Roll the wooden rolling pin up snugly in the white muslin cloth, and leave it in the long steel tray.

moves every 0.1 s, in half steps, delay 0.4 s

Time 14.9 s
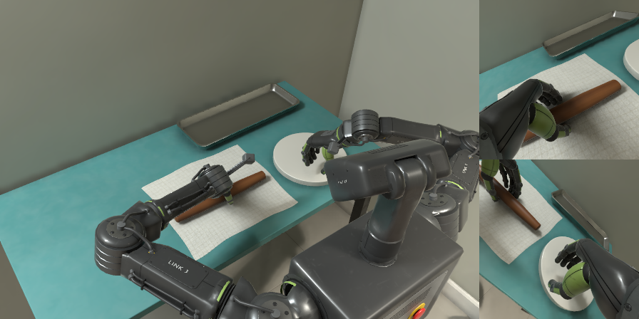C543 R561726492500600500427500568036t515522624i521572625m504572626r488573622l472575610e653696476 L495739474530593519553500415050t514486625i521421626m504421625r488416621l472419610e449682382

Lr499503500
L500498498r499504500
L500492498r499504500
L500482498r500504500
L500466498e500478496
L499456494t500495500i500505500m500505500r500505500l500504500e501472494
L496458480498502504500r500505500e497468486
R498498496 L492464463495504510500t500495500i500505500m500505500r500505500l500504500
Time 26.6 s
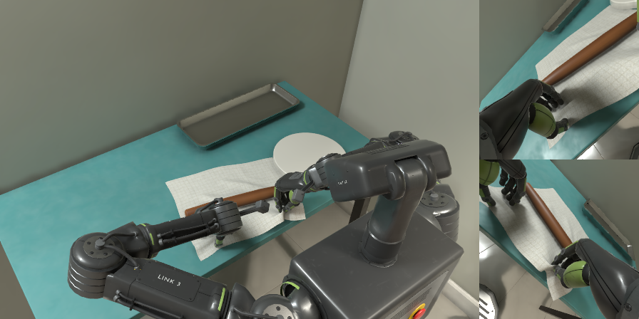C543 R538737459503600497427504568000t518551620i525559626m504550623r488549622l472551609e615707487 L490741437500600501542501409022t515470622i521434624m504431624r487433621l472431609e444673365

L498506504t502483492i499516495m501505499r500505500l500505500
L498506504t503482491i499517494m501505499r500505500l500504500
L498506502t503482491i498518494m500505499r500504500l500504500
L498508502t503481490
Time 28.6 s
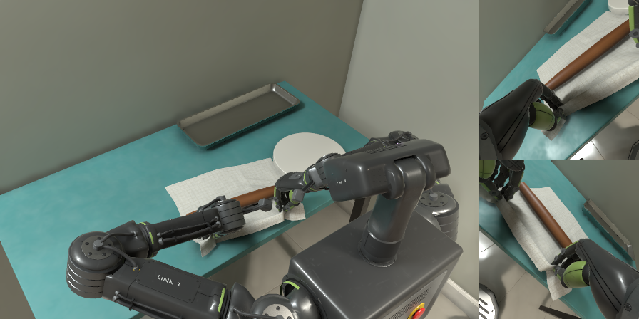C543 R539737459503600497427504568000t518551620i525559626m504550623r488549622l472551609e615707487 L492737434500600501542501409000t514452620i518441626m505444625r487449621l472447609e444671364

hold
hold
L500498498
hold
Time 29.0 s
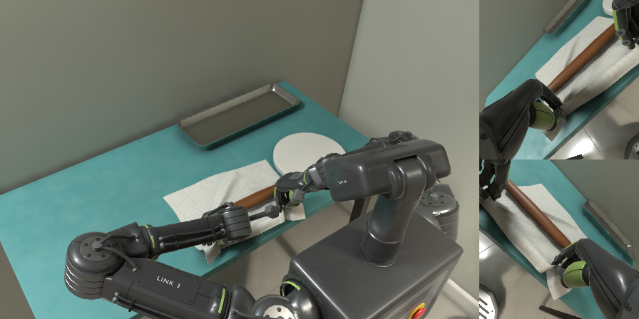C543 R539737459503600497427504568000t518551620i525559626m504550623r488549622l472551609e615707487 L495736428500600501542501409000t514452620i517441626m505444625r487449621l472447609e444670363

hold
L500498498
hold
hold
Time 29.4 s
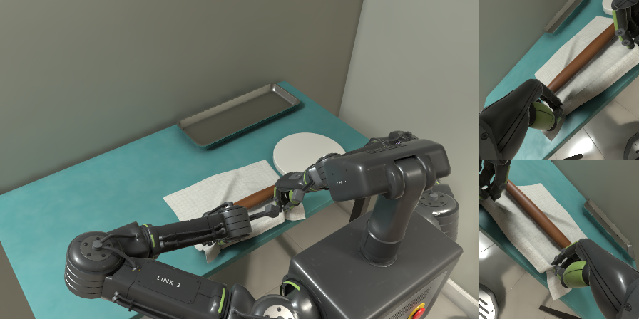C543 R538737459503600497427504568000t518551620i525559626m504550623r488549622l472551609e615707487 L495736428500600501542501409000t514452620i517441626m505444625r487449621l472447609e444670363

hold
hold
hold
hold
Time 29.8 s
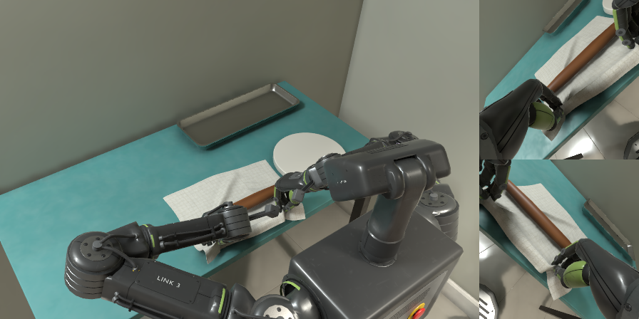C543 R538737459503600497427504568000t518551620i525559626m504550623r488549622l472551609e615707487 L495736428500600500542501409000t514452620i517441626m505444625r487449621l472447609e444670363

hold
hold
Lt506475486
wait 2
Li502525489m500511495
Lr500501500
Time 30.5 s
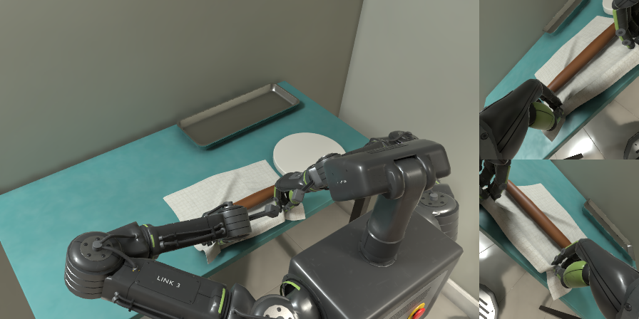C543 R538737459503600497427504568000t518551620i525559626m504550623r488549622l472551609e615707487 L495736428500600500542501409000t514452620i517441626m505444625r487449621l472447609e444670363

Ll500501500
Li496525489
Lt502476486r500501500
Ll500501500
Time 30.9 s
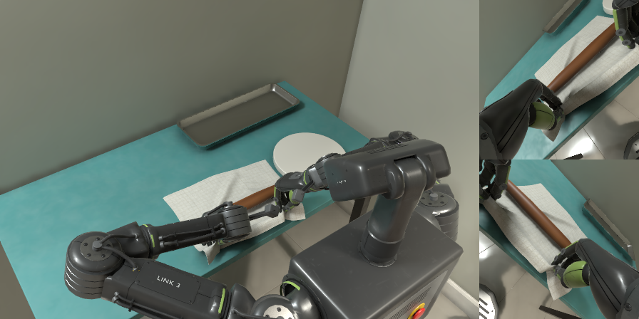C543 R538737459503600497427504568000t518551620i525559626m504550623r488549622l472551609e615707487 L495736428500600500542501409000t515451620i519441626m504444625r487449621l472447609e444670363

Lt502476486i495526489m501506497
hold
Lt502476485r500501500
Li497527488l500501500
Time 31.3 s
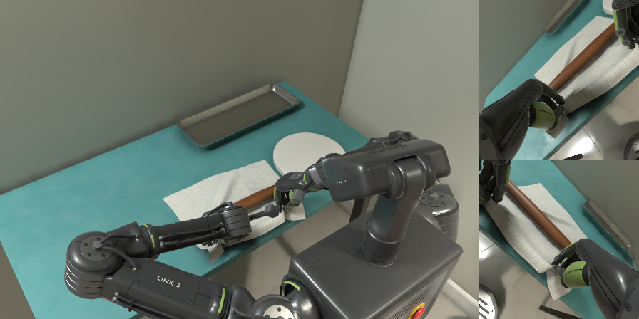C543 R538737459503600497427504568000t518551620i525559626m504550623r488549622l472551609e615707487 L495736428500600501542501409000t518450620i524441627m504450623r487450622l472448609e444670363

Lm500506497
hold
hold
Lt503475485
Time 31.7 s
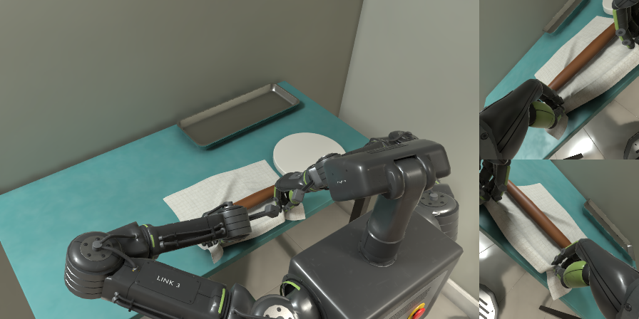C543 R538737459503600497427504568000t518551620i525559626m504550623r488549622l472551609e615707487 L495736428500600500542501409000t518450620i522440627m504450623r487451622l472449609e444670363

hold
hold
Li497528488
hold
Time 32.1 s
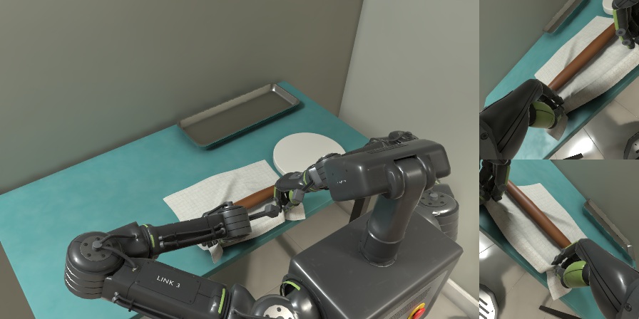C543 R538737459503600497427504568000t518551620i525559626m504550623r488549622l472551609e615707487 L495736428500600500542501409000t517450620i522440627m504450623r487452622l472450609e444670363

hold
Lm501506497
R500494502 L500494500
R499488506502500502500 L497488506
R496480516504500504500 L493480513
R493472525505500507500 L488472521
R487470533 L483470526
R480476536504500502500 L479474532
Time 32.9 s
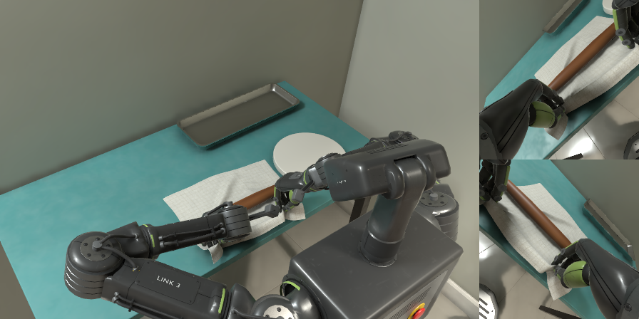C543 R538736459503600497427504568000t518551620i525559626m504550623r488549622l472551609e615707487 L495736428500600500542500409000t518450620i523440627m504450623r487452622l472450609e444669362

R474482538 L475482534
R474488538 L475490534
R475494534t502524486 L477496532e501498506
R477500532 L479502530e501500508
